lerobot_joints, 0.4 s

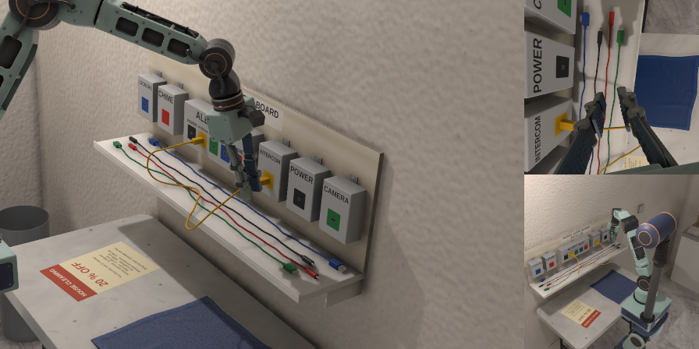R joints -7 26 -45 91 21 55 29, 542 -262 148, 24 -16 -96, -93 -33 -17, 22. Torso joints 408. Base. Camera -378 -1409 835, 58 70 -41, 79 -61 7
{"j1.pos": -7.5, "j2.pos": 25.9, "j3.pos": -45.1, "j4.pos": 90.5, "j5.pos": 21.2, "j6.pos": 55.0, "j7.pos": 29.5, "grip.pos": 16, "t1.pos": 408.4, "forward.pos": 0.0, "left.pos": 0.0, "turn_left.pos": 0.0}

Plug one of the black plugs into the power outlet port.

{"j1.pos": 3.2, "j2.pos": 39.6, "j3.pos": -43.8, "j4.pos": 77.7, "j5.pos": 29.5, "j6.pos": 56.7, "j7.pos": 37.7, "grip.pos": 16, "t1.pos": 408.4, "forward.pos": -0.1, "left.pos": 0.0, "turn_left.pos": 0.0}
